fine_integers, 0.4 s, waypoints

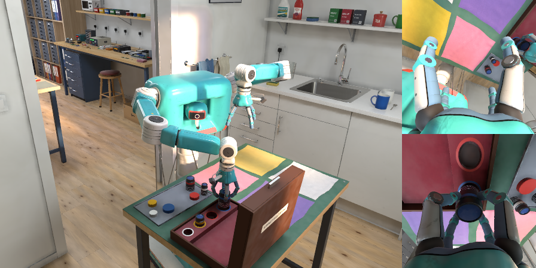R 542 -179 90, -1 0 -100, -84 54 1, 42, tips 0 -28 122, 28 0 123, 0 28 123, -27 0 123. L 390 26 319, 0 0 -100, 100 -9 0, 126, tips 0 73 123, 73 0 123, 0 -73 123, -73 0 123. Base. Camera 1367 -912 847, -74 54 -41, 58 81 2
54228,-17871,9002,15059,-27441,-106,4204,0,-2782,12243,2801,0,12267,0,2761,12292,-2744,0,12278,38991,2559,31862,-23140,-21243,66,12610,0,7273,12311,7279,0,12308,0,-7280,12308,-7280,0,12308,0,0,0

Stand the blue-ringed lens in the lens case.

54085,-17890,8746,15057,-27443,-108,2742,0,-1318,11679,574,0,11279,0,515,11300,-524,0,11287,38976,2558,31862,-23141,-21245,61,12610,0,7274,12311,7281,0,12307,0,-7281,12308,-7280,0,12308,1,-2,5
